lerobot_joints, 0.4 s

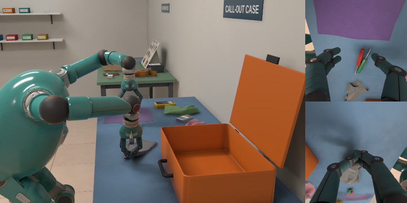R joints 90 105 -62 117 -67 72 35, 435 -324 841, 0 25 -97, -100 0 0, 0, tips 0 -3 146, 12 1 147, -12 6 148. L joints 126 70 -78 113 -74 90 71, 470 153 904, 0 -1 -100, 100 1 0, 74, tips 0 46 145, 12 -45 147, -12 -45 147. Torso joints 343. Base. Camera 346 -1591 1419, 13 95 -27, 99 -14 -1
{"right_j1.pos": 90.5, "right_j2.pos": 104.6, "right_j3.pos": -61.8, "right_j4.pos": 117.4, "right_j5.pos": -67.2, "right_j6.pos": 72.5, "right_j7.pos": 34.7, "right_grip.pos": 0, "right_thumb_x.pos": 0.0, "right_thumb_y.pos": -3.0, "right_thumb_z.pos": 145.8, "right_index_x.pos": 11.5, "right_index_y.pos": 1.0, "right_index_z.pos": 147.2, "right_middle_x.pos": -11.5, "right_middle_y.pos": 5.8, "right_middle_z.pos": 147.6, "left_j1.pos": 125.8, "left_j2.pos": 70.4, "left_j3.pos": -78.3, "left_j4.pos": 112.7, "left_j5.pos": -74.2, "left_j6.pos": 89.7, "left_j7.pos": 71.1, "left_grip.pos": 59, "left_thumb_x.pos": 0.0, "left_thumb_y.pos": 46.5, "left_thumb_z.pos": 145.5, "left_index_x.pos": 11.5, "left_index_y.pos": -45.2, "left_index_z.pos": 146.7, "left_middle_x.pos": -11.5, "left_middle_y.pos": -45.0, "left_middle_z.pos": 146.5, "t1.pos": 343.0, "forward.pos": 0.0, "left.pos": 0.0, "turn_left.pos": 0.0}

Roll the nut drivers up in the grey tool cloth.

{"right_j1.pos": 90.4, "right_j2.pos": 104.6, "right_j3.pos": -61.9, "right_j4.pos": 117.5, "right_j5.pos": -67.4, "right_j6.pos": 72.3, "right_j7.pos": 34.7, "right_grip.pos": 0, "right_thumb_x.pos": 0.0, "right_thumb_y.pos": 11.4, "right_thumb_z.pos": 138.3, "right_index_x.pos": 11.5, "right_index_y.pos": -10.0, "right_index_z.pos": 141.8, "right_middle_x.pos": -11.5, "right_middle_y.pos": -6.9, "right_middle_z.pos": 141.7, "left_j1.pos": 125.8, "left_j2.pos": 70.4, "left_j3.pos": -78.3, "left_j4.pos": 112.8, "left_j5.pos": -74.2, "left_j6.pos": 89.7, "left_j7.pos": 71.1, "left_grip.pos": 60, "left_thumb_x.pos": 0.0, "left_thumb_y.pos": 46.2, "left_thumb_z.pos": 145.3, "left_index_x.pos": 11.5, "left_index_y.pos": -45.3, "left_index_z.pos": 146.3, "left_middle_x.pos": -11.5, "left_middle_y.pos": -45.2, "left_middle_z.pos": 146.4, "t1.pos": 343.0, "forward.pos": 0.0, "left.pos": 0.0, "turn_left.pos": 0.0}
